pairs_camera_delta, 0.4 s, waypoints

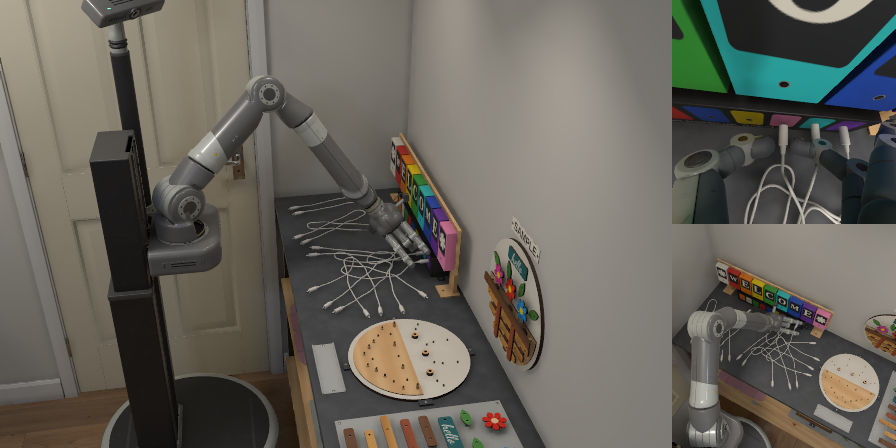R 243 69 2362, 66 66 36, 15 35 -92, 18, tips 0 -23 159, 30 122 159, 0 18 160, -30 126 155. Base. Camera 2144, -1 -86 -50

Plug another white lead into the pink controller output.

position x=+1 y=+4 z=+1 rotation rx=-4.3 ry=+5.1 rz=-11.6 grip=+4 thumb thumb_x=+0 thumb_y=-1 thumb_z=-1 index index_x=+0 index_y=+3 index_z=-3 middle middle_x=+0 middle_y=+3 middle_z=+0 ring ring_x=+0 ring_y=-1 ring_z=+1 | base forward=+0 left=+0 turn_left=+0.0
